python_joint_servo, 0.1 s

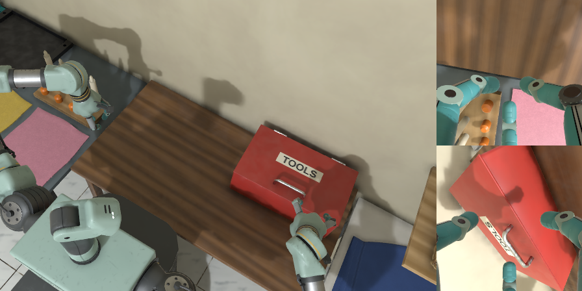R joints 64 92 -45 130 99 -82 -56, 449 -431 192, 70 1 -72, -37 86 -35, 79, tips 0 -47 147, 41 24 147, -41 24 147. L joints 132 66 -123 122 132 -92 116, 413 318 135, 14 -10 -98, -79 -61 -5, 27, tips 0 22 146, 19 -11 147, -18 -10 146. Torso joints 248. Base. Camera -85 -304 1232, 49 18 -85, 49 -87 10
right.servo_j([1.125, 1.605, -0.787, 2.262, 1.731, -1.436, -0.979])
right.gripper.move(0.079)
right.move_thumb(0.000, -0.047, 0.147)
right.move_index(0.041, 0.024, 0.147)
right.move_middle(-0.041, 0.024, 0.147)
left.servo_j([2.299, 1.151, -2.145, 2.126, 2.296, -1.607, 2.020])
left.gripper.move(0.027)
left.move_thumb(0.000, 0.022, 0.146)
left.move_index(0.019, -0.011, 0.147)
left.move_middle(-0.018, -0.010, 0.146)
torso.move(0.248)
base.move(0.000, 0.000, 0.000)

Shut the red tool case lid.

right.servo_j([1.188, 1.521, -0.717, 2.213, 1.936, -1.703, -0.917])
right.gripper.move(0.080)
right.move_thumb(0.000, -0.048, 0.147)
left.servo_j([2.300, 1.152, -2.145, 2.127, 2.296, -1.608, 2.021])
left.move_thumb(0.000, 0.022, 0.147)
left.move_index(0.019, -0.011, 0.146)
left.move_middle(-0.019, -0.011, 0.146)
